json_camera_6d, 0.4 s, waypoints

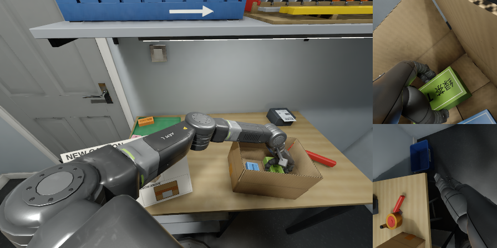R 713 245 215, -41 -28 87, 69 52 49, 30, tips 55 104 74, 27 144 97, 4 153 102, -18 145 97, -40 122 85. L 408 209 645, -8 73 68, -99 -15 4, 53, tips 16 -13 124, 24 -81 125, 6 -81 125, -10 -43 56, -22 -42 51. Base. Head 37 42. Camera 652, 0 -74 -68
{"right": {"position": [0.713, 0.245, 0.215], "rotation": [0.592, -0.805, 0.022, 0.694, 0.524, 0.493], "gripper": 0.030, "thumb": [0.055, 0.104, 0.074], "index": [0.027, 0.144, 0.097], "middle": [0.004, 0.153, 0.102], "ring": [-0.018, 0.145, 0.097], "little": [-0.040, 0.122, 0.085]}, "left": {"position": [0.408, 0.209, 0.645], "rotation": [-0.134, 0.669, -0.731, -0.987, -0.152, 0.041], "gripper": 0.053, "thumb": [0.016, -0.013, 0.124], "index": [0.024, -0.081, 0.125], "middle": [0.006, -0.081, 0.125], "ring": [-0.010, -0.043, 0.056], "little": [-0.022, -0.042, 0.051]}, "base": [0.000, 0.000, 0.000], "head": [0.640, 0.739]}

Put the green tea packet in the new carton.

{"right": {"position": [0.713, 0.245, 0.216], "rotation": [0.595, -0.804, 0.026, 0.691, 0.528, 0.493], "gripper": 0.029, "thumb": [0.056, 0.104, 0.074], "index": [0.027, 0.144, 0.097], "middle": [0.004, 0.153, 0.102], "ring": [-0.017, 0.144, 0.098], "little": [-0.040, 0.122, 0.086]}, "left": {"position": [0.408, 0.228, 0.663], "rotation": [-0.129, 0.668, -0.733, -0.988, -0.147, 0.040], "gripper": 0.038, "thumb": [0.015, -0.031, 0.121], "index": [0.023, -0.071, 0.124], "middle": [0.006, -0.072, 0.123], "ring": [-0.010, -0.043, 0.056], "little": [-0.021, -0.041, 0.051]}, "base": [0.000, 0.000, -0.001], "head": [0.638, 0.739]}
